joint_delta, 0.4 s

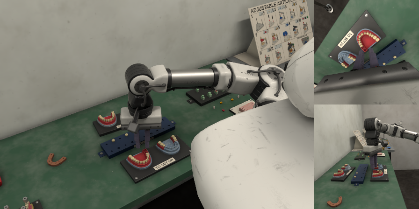R joints 39 101 -75 120 -73 97 -79, 610 153 60, 0 0 -100, 31 95 0, 16. Torso joints 459. Base. Camera -19 338 689, 75 -28 -60, -36 -93 -1

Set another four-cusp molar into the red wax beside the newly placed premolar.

R458522471431501485640500 B500500500
